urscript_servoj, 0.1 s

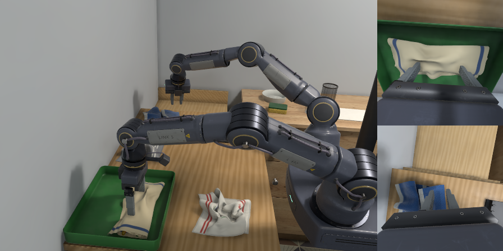R joints 13 55 -6 44 -35 67 -112, 647 -481 74, 9 -36 -93, -97 -25 0, 30. L joints 1 62 8 45 -28 76 10, 660 200 41, 0 0 -100, 2 100 0, 100. Torso joints 485. Base. Camera 418 987 706, 10 -88 -46, -99 -13 2
servoj([0.2322, 0.9527, -0.1084, 0.7681, -0.6157, 1.1621, -1.9465]) # right
rq_move(186) # right
servoj([0.0095, 1.0899, 0.1420, 0.7843, -0.4961, 1.3211, 0.1785]) # left
rq_move(23) # left
set_torso([0.485])
set_base([0.000, 0.000, 0.0000])

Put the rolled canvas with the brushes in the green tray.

servoj([0.2320, 0.9511, -0.1084, 0.7702, -0.6158, 1.1609, -1.9460]) # right
servoj([0.0125, 1.0675, 0.1404, 0.8334, -0.4961, 1.2992, 0.1903]) # left
set_base([0.000, 0.000, -0.0002])
